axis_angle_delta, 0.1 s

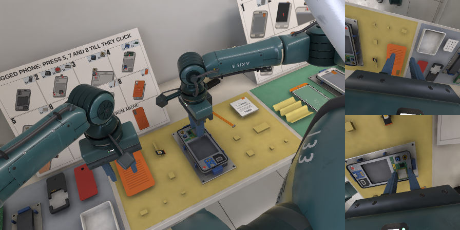R 481 -15 859, 0 0 -100, 100 -7 0, 28. L 410 223 932, 0 0 -100, 9 100 0, 39. Base. Camera 39 223 1422, 66 -26 -70, -47 -87 -13

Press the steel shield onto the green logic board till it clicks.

right position: 0.0 0.0 0.1; rotation: 0.48 -0.42 -0.77 0.1
left position: 0.0 0.0 0.0
base: 0.0 0.0 0.0
